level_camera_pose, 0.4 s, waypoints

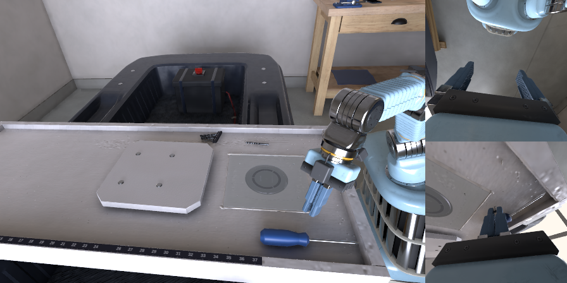R 184 476 391, -31 91 -26, 64 0 -76, 6. L 798 337 517, 0 100 0, 99 0 -13, 94. Camera 1298, -4 59 81, 100 7 0
R546619348469591474564500424006 L700584379500600500599500487094

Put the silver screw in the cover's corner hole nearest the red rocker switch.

R544619362467591476558500418004
